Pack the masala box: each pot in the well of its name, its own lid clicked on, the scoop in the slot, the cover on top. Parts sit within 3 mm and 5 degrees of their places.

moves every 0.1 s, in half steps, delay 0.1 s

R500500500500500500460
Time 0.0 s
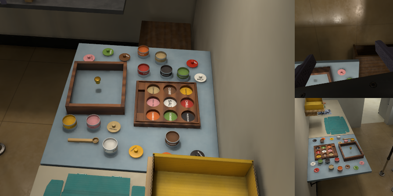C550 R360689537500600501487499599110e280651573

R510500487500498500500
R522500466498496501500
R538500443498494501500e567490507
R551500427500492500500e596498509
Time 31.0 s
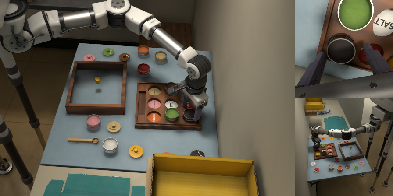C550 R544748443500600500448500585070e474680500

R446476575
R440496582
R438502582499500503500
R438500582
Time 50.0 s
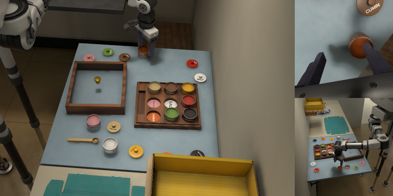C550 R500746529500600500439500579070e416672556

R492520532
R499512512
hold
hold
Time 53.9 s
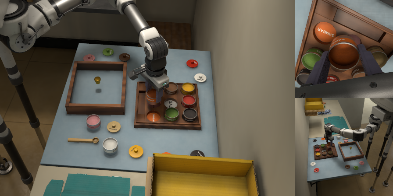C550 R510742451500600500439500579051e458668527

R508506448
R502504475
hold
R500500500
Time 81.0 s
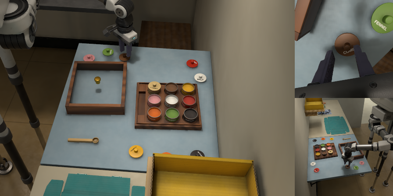C550 R478754529500600500431500572036e395674560

hold
hold
R497504503
R494512507
R494524507
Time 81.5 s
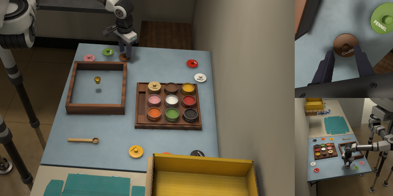C550 R477755530500600500431500572036e395675560

R499532503
R500524500
hold
hold
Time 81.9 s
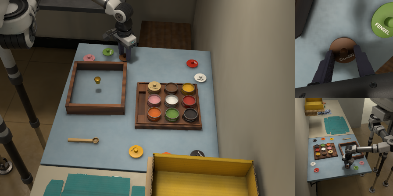C550 R477760530500600500431500572036e395677561

hold
R500502500500500500470
hold
hold
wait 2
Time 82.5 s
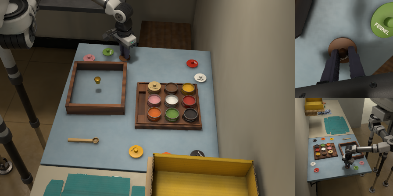C550 R477760530500600500431500572014e395677561

hold
R503488497
R506464493
R518440481
R536430462
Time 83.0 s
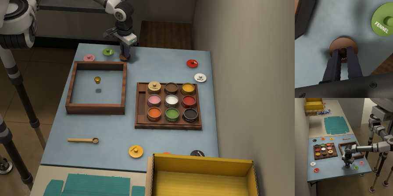C550 R477756530500600500431500572013e395675560

R555438442
R567456430
R573474423
R576488420
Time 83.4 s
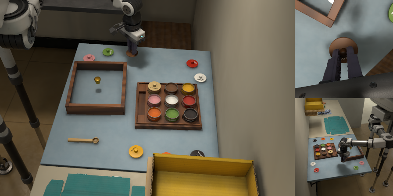C550 R488743518500600500431500572013e408669558

R578496419
R575500418
R575500418
R576500420
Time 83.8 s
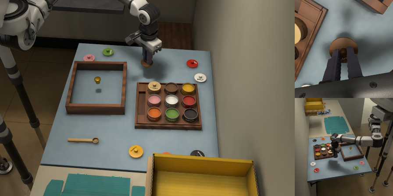C550 R504742501500600500431500572013e430670550

R576500420
R576502420
R566502431
R550500449
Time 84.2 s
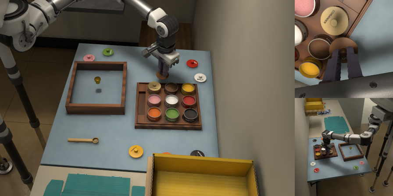C550 R521742483500600500431500572013e449672537

R530500469
R512500488
hold
hold
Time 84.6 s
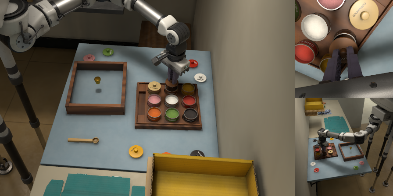C550 R528742475500600500431500572013e457673530

hold
R501510502
R501520502
R501528502
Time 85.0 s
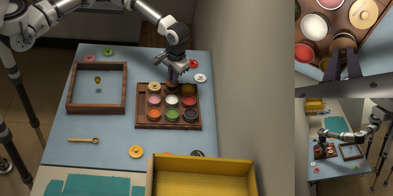C550 R528742475500600500431500572013e457673530

R500534500
R500538500
R500538500
R500530500
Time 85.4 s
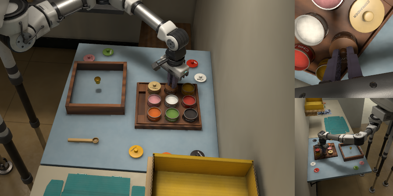C550 R528749476500600500431500572013e457677530

hold
hold
R501508502
R501488502
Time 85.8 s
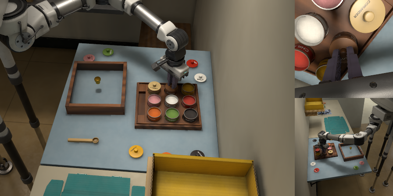C550 R528749475501600500431501572013e457677530

R501484502
hold
hold
R500500500
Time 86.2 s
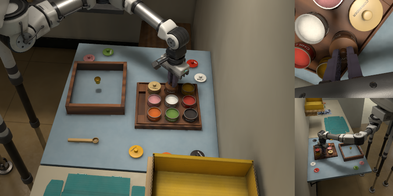C550 R528747476500600500431500572013e457676530

hold
R500506500
R500514500
hold
